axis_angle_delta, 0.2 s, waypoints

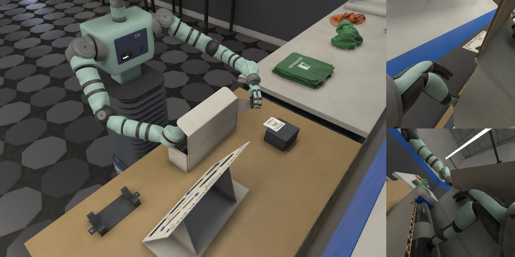R 586 3 924, 19 69 -69, 17 67 72, 81, tips 14 -16 100, 18 97 99, 3 98 101. L 698 187 993, 45 -47 -76, -59 48 -65, 55, tips 13 -6 104, 18 -73 106, 4 -73 105. Base. Camera 1113 -639 1705, -50 52 -69, 73 69 -1

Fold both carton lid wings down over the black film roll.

right position: 0.0 0.1 -0.8; rotation: 1.00 0.07 -0.04 1.0; thumb: 0.2 -1.6 -1.1
left position: -1.4 1.5 -0.2; rotation: -0.74 -0.60 0.31 2.6; gripper: 5.5; thumb: 0.0 -0.1 0.0; index: 0.0 0.0 0.0; middle: 0.0 0.0 0.0
base: 0.0 0.0 0.0
